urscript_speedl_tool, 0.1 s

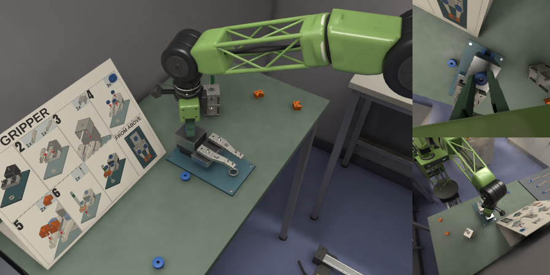R -52 753 728, 0 100 0, -9 0 100, 25. Base. Camera 844, -1 73 68, 100 1 0

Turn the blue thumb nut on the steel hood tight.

speedl(in_tool([0.000, 0.000, 0.003, 0.00, 0.00, 0.65]), a=5)
rq_move(170)
set_base([0.000, 0.000, 0.00])
